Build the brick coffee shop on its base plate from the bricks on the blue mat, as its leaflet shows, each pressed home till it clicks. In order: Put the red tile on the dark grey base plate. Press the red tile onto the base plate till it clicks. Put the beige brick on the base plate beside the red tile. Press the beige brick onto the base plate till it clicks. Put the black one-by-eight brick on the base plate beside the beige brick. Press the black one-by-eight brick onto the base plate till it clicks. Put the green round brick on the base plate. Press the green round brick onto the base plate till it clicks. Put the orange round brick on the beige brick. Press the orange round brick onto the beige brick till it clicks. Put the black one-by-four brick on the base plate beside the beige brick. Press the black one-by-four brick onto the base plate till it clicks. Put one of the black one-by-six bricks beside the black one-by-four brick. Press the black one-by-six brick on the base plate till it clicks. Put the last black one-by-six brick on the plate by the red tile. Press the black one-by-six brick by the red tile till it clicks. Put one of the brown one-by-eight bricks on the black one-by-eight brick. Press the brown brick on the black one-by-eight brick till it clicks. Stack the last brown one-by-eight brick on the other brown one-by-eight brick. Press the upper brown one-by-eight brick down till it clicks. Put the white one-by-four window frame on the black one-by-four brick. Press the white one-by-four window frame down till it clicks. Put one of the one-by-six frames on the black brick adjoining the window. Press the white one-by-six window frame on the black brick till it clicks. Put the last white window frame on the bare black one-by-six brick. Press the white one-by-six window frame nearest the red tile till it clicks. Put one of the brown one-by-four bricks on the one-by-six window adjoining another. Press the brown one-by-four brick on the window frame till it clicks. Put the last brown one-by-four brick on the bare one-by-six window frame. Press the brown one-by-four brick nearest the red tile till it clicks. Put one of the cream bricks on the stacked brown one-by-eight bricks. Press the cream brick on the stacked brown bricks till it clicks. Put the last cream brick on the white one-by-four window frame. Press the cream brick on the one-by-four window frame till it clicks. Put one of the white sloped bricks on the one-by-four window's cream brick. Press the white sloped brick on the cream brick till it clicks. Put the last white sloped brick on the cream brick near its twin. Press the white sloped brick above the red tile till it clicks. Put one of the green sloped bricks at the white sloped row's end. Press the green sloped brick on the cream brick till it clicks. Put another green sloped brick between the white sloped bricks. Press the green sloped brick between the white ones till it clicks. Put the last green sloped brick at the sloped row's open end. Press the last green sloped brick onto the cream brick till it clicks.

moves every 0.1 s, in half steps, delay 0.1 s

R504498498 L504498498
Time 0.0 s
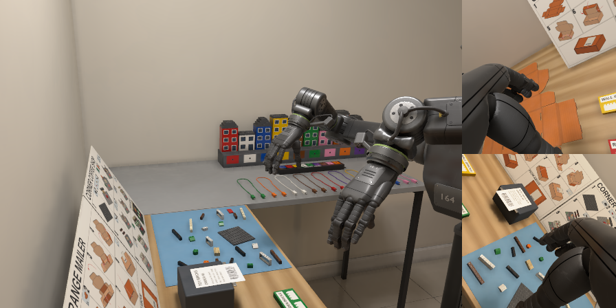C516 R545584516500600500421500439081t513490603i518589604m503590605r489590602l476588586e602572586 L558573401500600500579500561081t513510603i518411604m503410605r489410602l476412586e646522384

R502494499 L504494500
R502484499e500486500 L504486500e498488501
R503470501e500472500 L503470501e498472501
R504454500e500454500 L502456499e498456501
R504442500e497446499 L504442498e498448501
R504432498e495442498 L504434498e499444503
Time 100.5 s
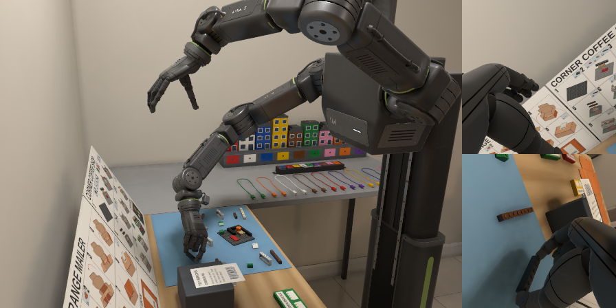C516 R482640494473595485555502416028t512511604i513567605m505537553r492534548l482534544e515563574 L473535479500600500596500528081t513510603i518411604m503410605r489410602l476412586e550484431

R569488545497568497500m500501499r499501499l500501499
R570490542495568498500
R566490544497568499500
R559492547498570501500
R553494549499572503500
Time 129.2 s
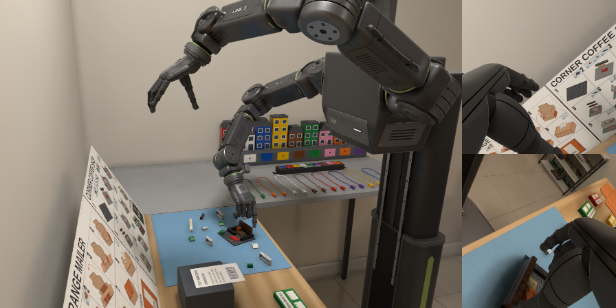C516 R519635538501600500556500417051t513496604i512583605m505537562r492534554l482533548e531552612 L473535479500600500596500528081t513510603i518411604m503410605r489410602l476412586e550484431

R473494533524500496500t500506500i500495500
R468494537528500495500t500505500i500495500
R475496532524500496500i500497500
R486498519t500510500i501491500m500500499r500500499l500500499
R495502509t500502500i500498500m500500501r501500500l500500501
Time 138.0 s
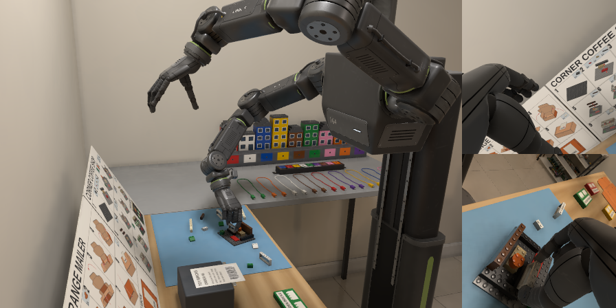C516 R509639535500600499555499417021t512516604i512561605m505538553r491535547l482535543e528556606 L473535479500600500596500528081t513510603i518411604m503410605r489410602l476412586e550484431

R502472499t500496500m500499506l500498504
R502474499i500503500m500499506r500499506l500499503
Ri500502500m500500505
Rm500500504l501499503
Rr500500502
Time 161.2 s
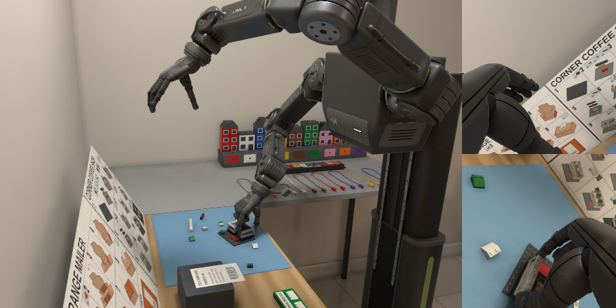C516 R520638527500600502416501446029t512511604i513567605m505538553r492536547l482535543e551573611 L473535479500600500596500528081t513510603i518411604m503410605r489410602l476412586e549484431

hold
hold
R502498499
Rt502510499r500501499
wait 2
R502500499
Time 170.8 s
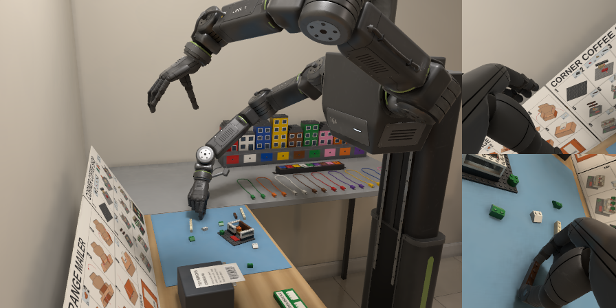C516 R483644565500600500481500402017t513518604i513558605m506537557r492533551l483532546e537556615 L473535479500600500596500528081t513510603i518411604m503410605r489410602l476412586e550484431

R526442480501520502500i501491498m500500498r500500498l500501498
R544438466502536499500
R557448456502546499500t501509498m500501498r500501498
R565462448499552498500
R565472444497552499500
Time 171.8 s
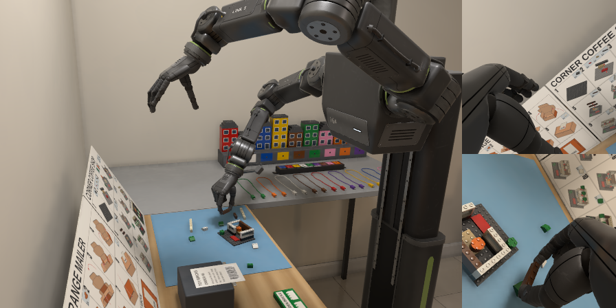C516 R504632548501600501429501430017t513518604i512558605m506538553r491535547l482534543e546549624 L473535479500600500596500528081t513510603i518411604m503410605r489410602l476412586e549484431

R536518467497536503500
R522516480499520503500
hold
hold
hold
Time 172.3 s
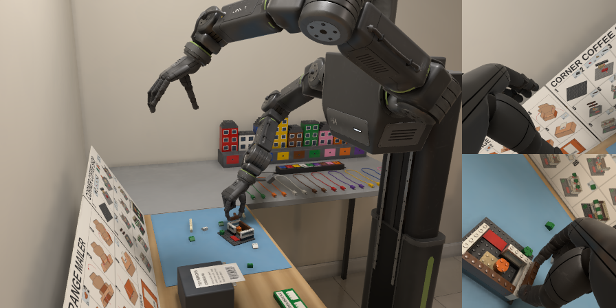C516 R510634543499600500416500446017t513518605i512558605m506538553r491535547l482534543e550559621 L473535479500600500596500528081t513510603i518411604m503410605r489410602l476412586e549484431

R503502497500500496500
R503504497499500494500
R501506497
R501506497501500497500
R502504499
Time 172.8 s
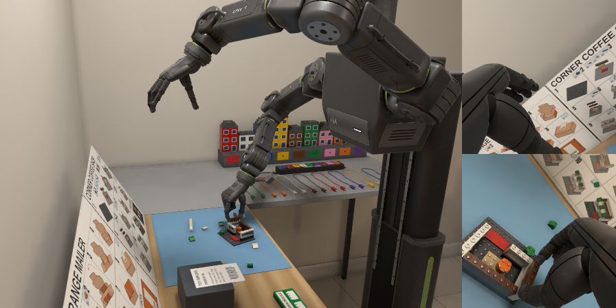C516 R510635542502600500416502446017t513518605i512558605m506538553r491535547l482534543e549559621 L473535479500600500596500528081t513510603i518411604m503410605r489410602l476412586e549484431

R502504499
hold
hold
hold
R502498499
R502496499
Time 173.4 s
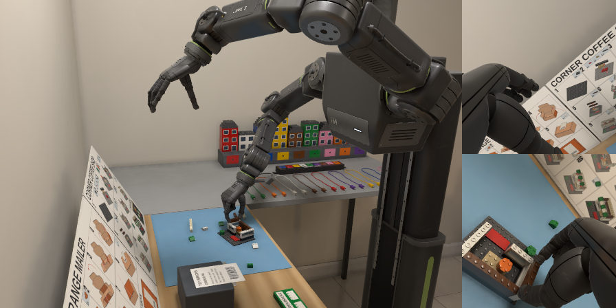C516 R510636542502600500416502446017t513518605i512558605m506538553r491535547l482534543e549560620 L473535479500600500596500528081t513510603i518411604m503410605r489410602l476412586e549484431

hold
R502498499
R502500499
R502502499
hold
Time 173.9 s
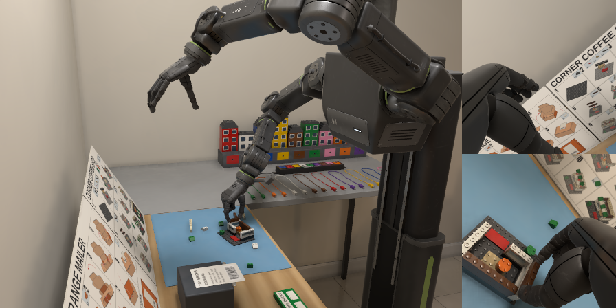C516 R510636542502600500416502446017t513518605i512558605m506538553r491535547l482534543e549559620 L473535479500600500596500528081t513510603i518411604m503410605r489410602l476412586e549484431

hold
R502502499t500507499i501494499r500501500l500501500
Rt500502500i500498500l500501500
Rt500499500i500501500r500499500l500499500
R504500498t500499500i500502500r500499500l500499500
R504498498t500498500i500503500
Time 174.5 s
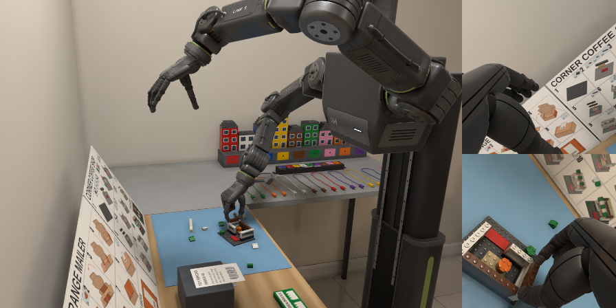C516 R510636542502600500416502446019t512517605i512558605m506538553r491535547l482535543e549560620 L473535479500600500596500528081t513510603i518411604m503410605r489410602l476412586e549484431

R502492499t500498500i500502500
R502482499t500495500i500506500m500500501r500500501l501500501
R502474499t500496500m500499505r500500503l500500501
R504478498m500500505r500499503l501499504
Ri500502500m500500505r500499505l500499503
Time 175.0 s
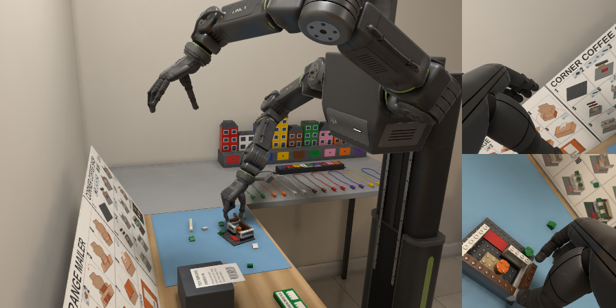C516 R510634542502600500416502446026t512512605i512564605m506537554r492534548l482534544e549558621 L473535479500600500596500528081t513510603i518411604m503410605r489410602l476412586e549484431

Rm500500505l501498503
Rr500500503l500500504
Rm500500503r500501503
Rt500501500r500500502
R511496506497500497500
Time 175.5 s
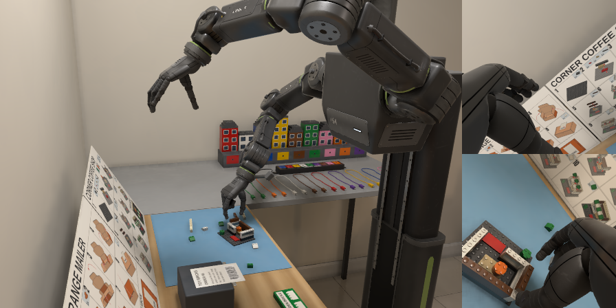C516 R510632542502600500416502446028t512511605i512566605m506537561r492534554l482533549e549558621 L473535479500600500596500528081t513510603i518411604m503410605r489410602l476412586e549484431

R526496520491500493500
R535496526485498491500
R535498526485498491500
R527500517489498494500
R515502509494500496500
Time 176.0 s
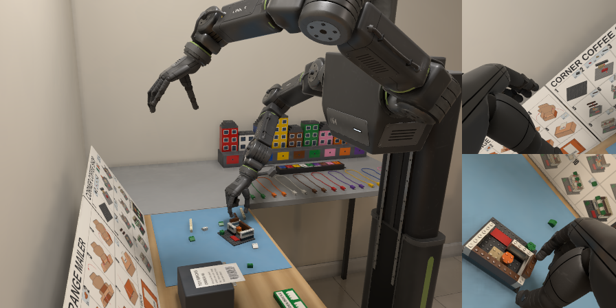C516 R514632546507600494416502445027t512512605i512566605m506537562r492533555l482533550e551552625 L473535479500600500596500528081t513510603i518411604m503410605r489410602l476412586e549484431

R508508503
R504516500
R504522498
R504524500
R505524502
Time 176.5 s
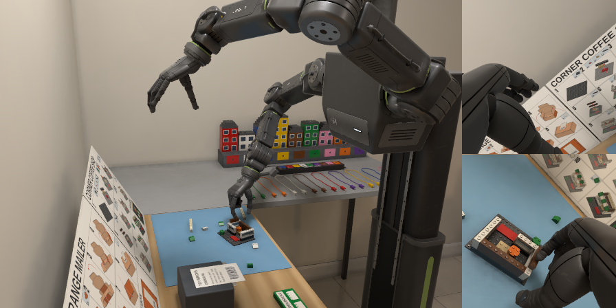C516 R516634547508599491417502445027t512512605i512565605m506537562r492533555l482533550e552552625 L473535479500600500596500528081t513510603i518411604m503410605r489410602l476412586e549484431

Ri501502501
R505516502
R504506500
R503496501i501502502
R502488499
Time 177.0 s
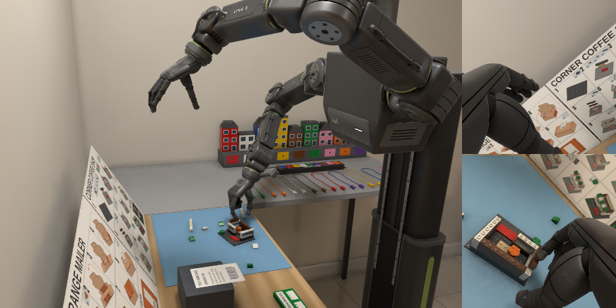C516 R516634547506599490417500445027t512512605i512566604m506537562r492533555l482533550e553552625 L474535479500600500596500528081t513510603i518411604m503410605r489410602l476412586e549484431

R504484498
R504486498i500502501
Ri499500500
Ri499499499
hold
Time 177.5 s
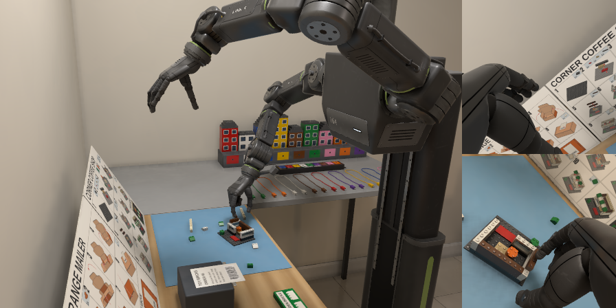C516 R516632547508599491417502445028t512512605i513568606m506537562r492533555l482533550e552551626 L473535479500600500596500528081t513510603i518411604m503410605r489410602l476412586e550484431

hold
hold
hold
R501496506501486502500t500497500i500503500
R500492515502472504500
R496492528502452504500
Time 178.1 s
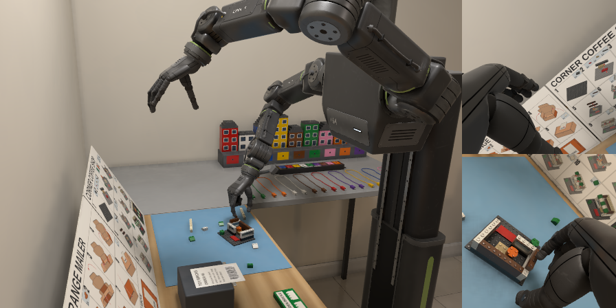C516 R516632547508599492419502442029t512511605i512568605m506537562r492533555l482533550e552550626 L473535479500600500596500528081t513510603i518411604m503410605r489410602l476412586e549484431

R497494534502440506500
R494496537501434506500
R492496538501434506500
R491498536499438509500
R491500534501440508500
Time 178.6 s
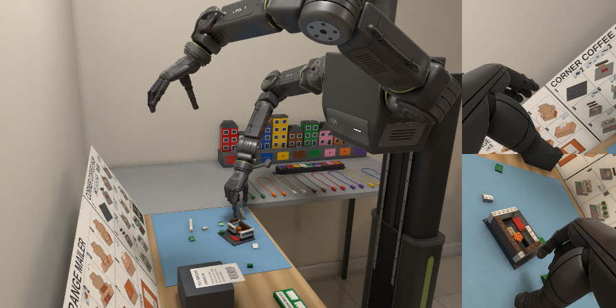C516 R514631555507600497451501413031t512510605i512569605m506537562r492533555l482533550e549541628 L473535479500600500596500528081t513510603i518411604m503410605r489410602l476412586e549484431

R494504533501440508500
R494508533501436506500e484498494
R495512535499432507500e483508490
R493518534499430507500
R495530530501438506500
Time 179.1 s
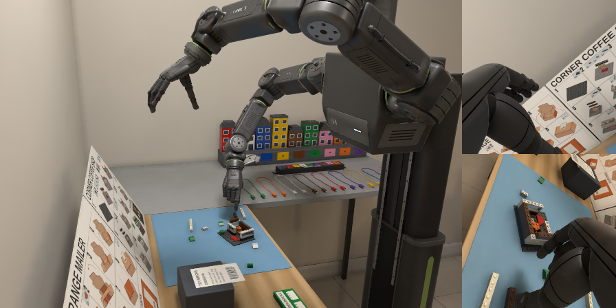C516 R512633563503600499494500400031t512510605i512569605m506537562r492533555l482533550e547539627 L473535479500600500596500528081t513510603i518411604m503410605r489410602l476412586e550484431

R498540525500450504500
R500540515502468504500
R501526508501482502500
hold
hold
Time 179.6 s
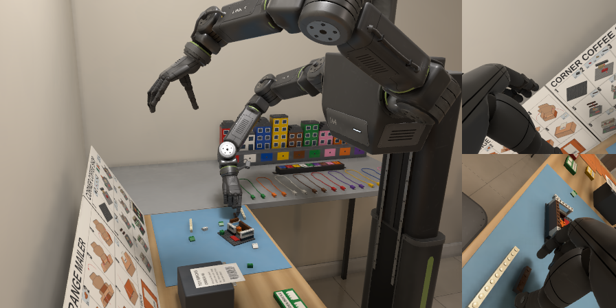C516 R511640567500600500523500403031t512510605i512569605m506537562r492533555l482533550e543544624 L473535479500600500596500528081t513510603i518411604m503410605r489410602l476412586e550484431

hold
hold
R502510499t500505500i500495500
R503520501
R503522501t500505500i500495500
R503516501t500505500i500495500
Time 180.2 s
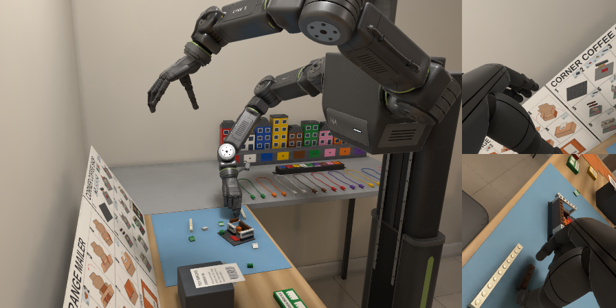C516 R511642567500600500523500403026t512513605i512565605m506537562r492533555l482533550e543545623 L473535479500600500596500528081t513510603i518411604m503410605r489410602l476412586e550484431

R502508499t500505500i500495500
Ri500494500
Rt500505500i500494500
Rt500505500i500499500
R502500499t500504499i501496499
Rt501508498i502491498m500500498r500501498l500500498
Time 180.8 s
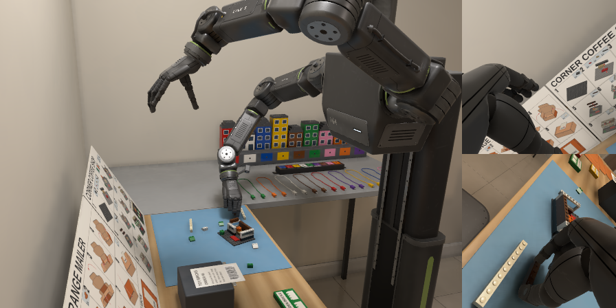C516 R511644568500600500523500403018t512519605i512560606m506537562r492533555l482533550e542547622 L473535479500600500596500528081t513510603i518411604m503410605r489410602l476412586e550484431

Rt501509498i502489498m500500497r500500497l501500498
Rt501510498
Ri501490498m500500497r500500498l501500498
Rr500500498
Rm500500497r500500498l500500498
hold
R504488494500504500500m500500497r500500498l500500498
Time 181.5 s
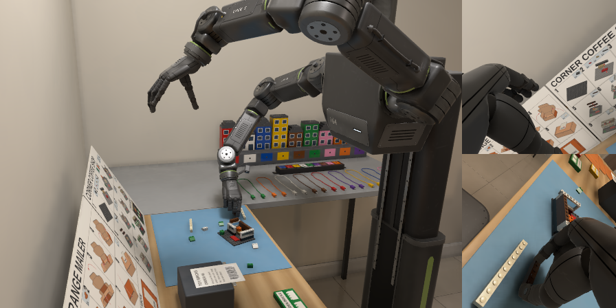C516 R511644567500600500523500403016t513519605i513559605m506537557r492534551l482533546e542547622 L473535479500600500596500528081t513510603i518411604m503410605r489410602l476412586e550484431

R505466487500510500500
R508448473501522502500
R512444456501538502500m500500498r500501498l500501498
R516452441501550502500
R517462432500558500500
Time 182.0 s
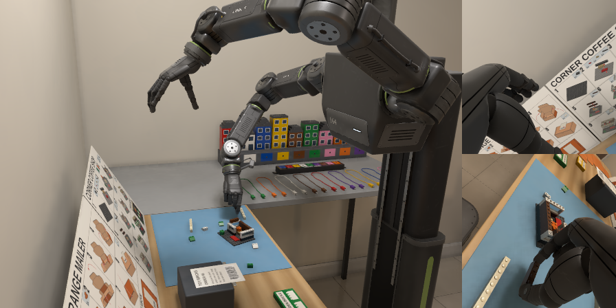C516 R512637563499600501508501400017t513519605i513559605m506537554r492534549l482534544e544543625 L473535479500600500596500528081t513510603i518411604m503410605r489410602l476412586e550484431

R518472429499560498500
R518478429497560499500
R520484429497560499500m500501500r499501499l500501500
R519488427498560501500
R517492428499564503500
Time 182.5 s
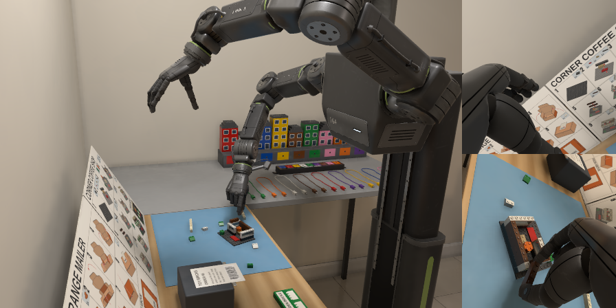C516 R516632549501600501467502406017t513519605i513559605m506538553r492535547l482535543e545542625 L473535479500600500596500528081t513510603i518411604m503410605r489410602l476412586e550484431

R513496427499566503500
R513498427499566503500
R513500427499566503500
R513504434499560503500
R512514447499548503500
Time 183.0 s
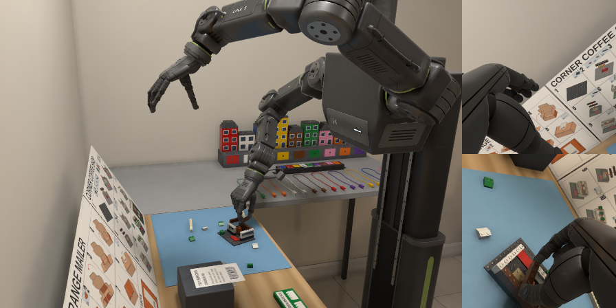C516 R519632532501600500425501434017t513519605i513559605m506538553r491535547l482535543e547562618 L473535479500600500596500528081t513510603i518411604m503410605r489410602l476412586e550484431

R510520463499534503500
hold
hold
hold
R502500499
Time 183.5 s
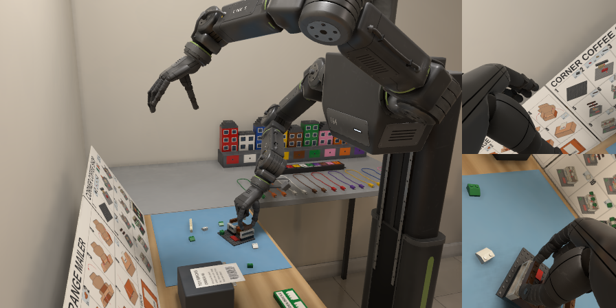C516 R520634528500600500416500446017t513519605i513559605m506538553r491535547l482535543e549570613 L473535479500600500596500528081t513510603i518411604m503410605r489410602l476412586e549484431

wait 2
R504500498503500501500
R504502498
R504504498503502501500
R502506499
R501506497
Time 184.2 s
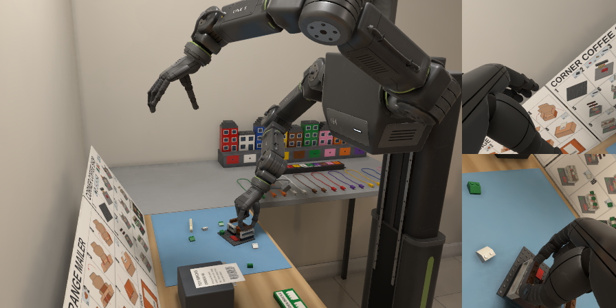C516 R520635528499600501416500446017t513519605i513559605m506538553r491535547l482535543e549571613 L473535479500600500596500528081t513510603i518411604m503410605r489410602l476412586e549484431

R501504497
hold
Rt502510498r500501500
hold
R502500499
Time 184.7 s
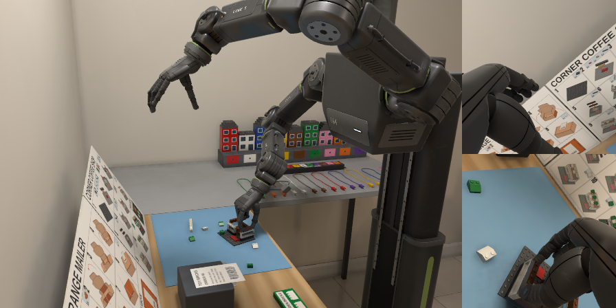C516 R520636527499600501416500446017t513519605i513559605m506538553r491536547l482535543e550571612 L473535479500600500596500528081t513510603i518411604m503410605r489410602l476412586e549484431

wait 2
R502498499
R502496499
hold
R502498499
R502502499
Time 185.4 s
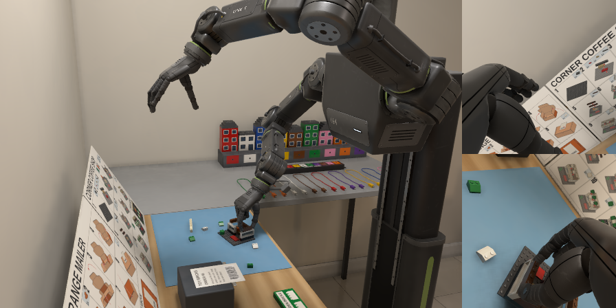C516 R520636527499600501416500446017t513519605i513559605m506538553r491536547l482535543e549571612 L473535479500600500596500528081t513510603i518411604m503410605r489410602l476412586e549484431

hold
R502502499
hold
hold
R502502499t500505499i500495499
Rt500501500i500500501
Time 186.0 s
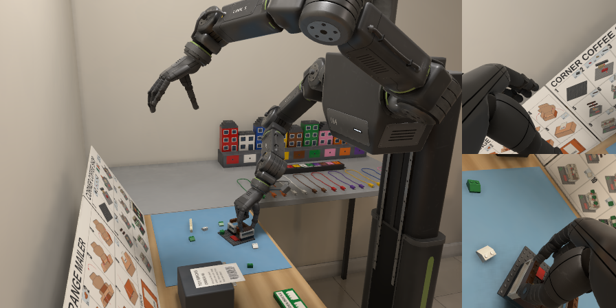C516 R520636527499600501416500446017t514519605i513559605m506538553r491536547l482535543e550571612 L473535479500600500596500528081t513510603i518411604m503410605r489410602l476412586e549484431

Rt500499500i500501500
R502500499t500499500i500502500
R502496499t500498500i500502500
R502492499t500497500i500503500
R502482499t500494500i500506500m500499503r500500501l500499502
R504476498m500500505r500498505
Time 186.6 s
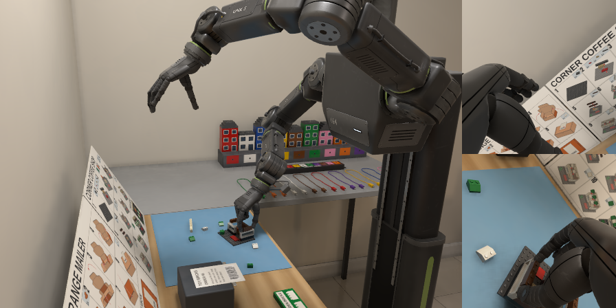C516 R520636527499600501416500446021t513516605i513562606m506538553r491536547l482535543e550571612 L473535479500600500596500528081t513510603i518411604m503410605r489410602l476412586e549484431

R504478498t499497500m500500505r500499504l501498504
Ri500501500m500500505l500500503
Rm500499504r500500502l501499504
Rm500499504
Rr500500502
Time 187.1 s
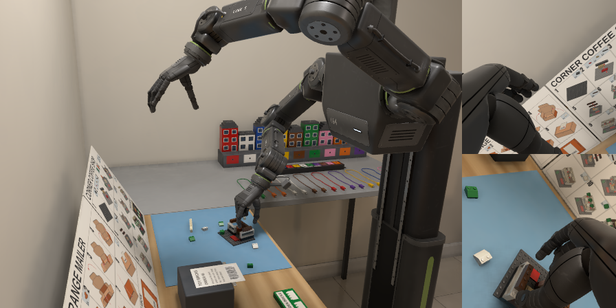C516 R520632527499600501416500446028t513512605i513567606m506537560r491535552l482534547e549570613 L473535479500600500596500528081t513510603i518411604m503410605r489410602l476412586e549484431

Rr500500502l500500501
R511498506497500497500l500500501
R525496518489502489500
R534496525485502485500r500500501
R534496523483502485500
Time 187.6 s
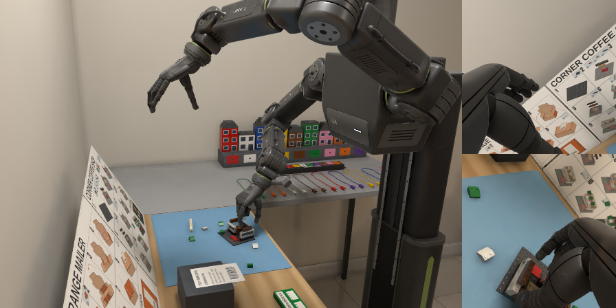C516 R522632529502600498415501447028t512512605i513567606m506537562r491534554l482533550e550569614 L473535479500600500596500528081t513510603i518411604m503410605r489410602l476412586e549484431

R524500516487500490500r500499501
R514502507
R507508501
R504516500
R504522500
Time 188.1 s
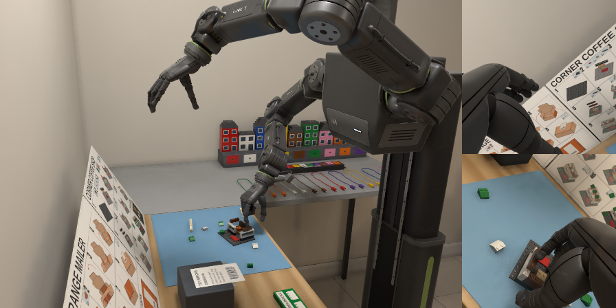C516 R526633531508599491415502447028t512512605i513567606m506537562r491533556l482533550e552564619 L473535479500600500596500528081t513510603i518411604m503410605r489410602l476412586e549484431

R504524500
R505524502
R505524502
R505516502
R503506501
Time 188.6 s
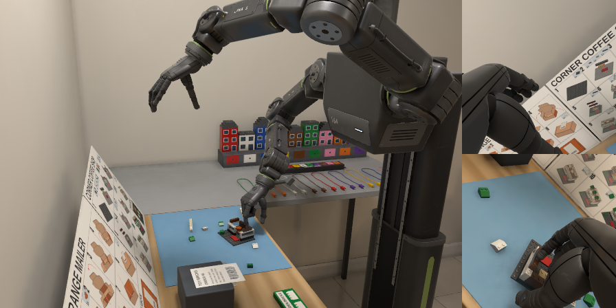C516 R526634531506599489415499447028t512512605i512567605m506537562r491533556l482533550e553565619 L474535479500600500596500528081t513510603i518411604m503410605r489410602l476412586e549484431

R503496501
R500488500
R502484499
hold
hold
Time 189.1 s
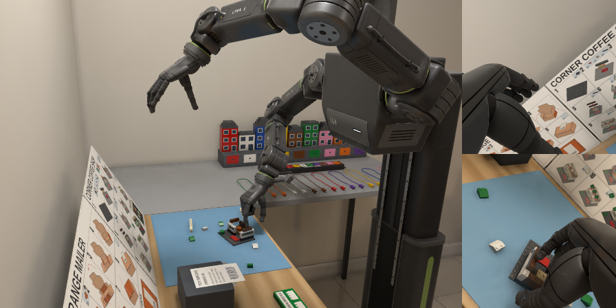C516 R526633532508599491415502447028t512512605i513567606m506537562r491533556l482533550e552564619 L473536479500600500596500528081t513510603i518411604m503410605r489410602l476412586e549484431

hold
hold
R502498499
R501498502500498500500t500497500i500502500
R498494516501488502500t500492500i500508500
R496492532502474504500t500487500i500513500
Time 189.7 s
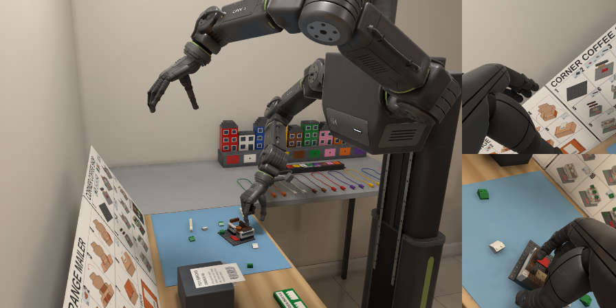C516 R526632532508599491416502447028t512512605i513567606m506537562r491533556l482533550e552564619 L473535479500600500596500528081t513510603i518411604m503410605r489410602l476412586e549484431

R491492551502456504500t500483499i500517499
R489494566502442506500t500484498i500515498
R488496575502436506500
R487498577502436506500
R487500573501440506500
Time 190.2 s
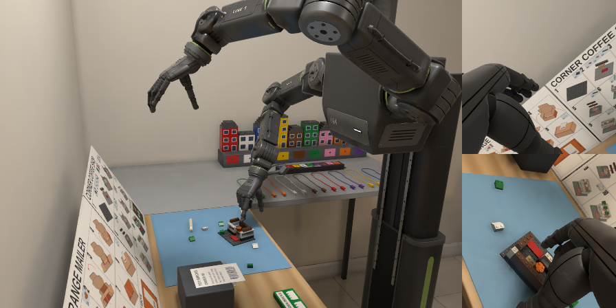C516 R524631542507600495436501423059t512491603i513588604m506537562r491533556l482533550e550550626 L473535479500600500596500528081t513510603i518411604m503410605r489410602l476412586e549484431

R489502566501446506500
R488502559501450506500
R487506557502452506500
R489508557501452506500
R490514559501448506500
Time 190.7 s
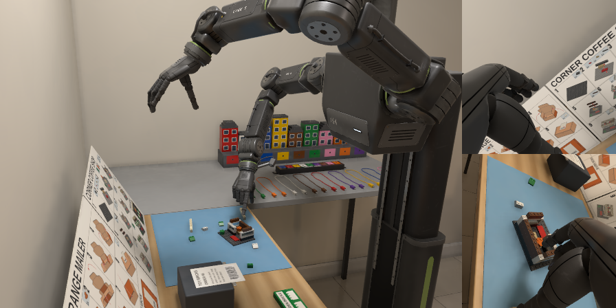C516 R521632557505600499471500404061t512489603i513589604m506537562r491533556l482533550e549538628 L473535479500600500596500528081t513510603i518411604m503410605r489410602l476412586e550484431

R491520565501442506500
R491530560501446506500e485510491
R492542549500454504500
R495538530500470504500
hold
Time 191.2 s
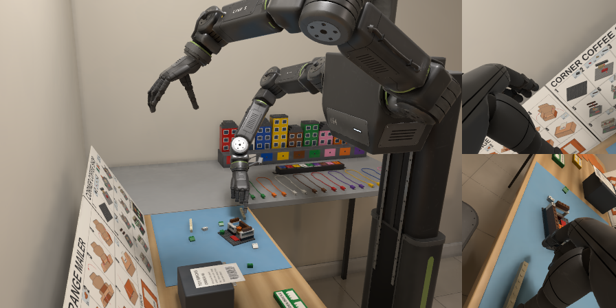C516 R518637570501600500508500400061t512489603i513589604m506537562r491533556l482533550e548538628 L473535479500600500596500528081t513510603i518411604m503410605r489410602l476412586e550484431

R502508504501494502500
hold
R502500499
hold
hold
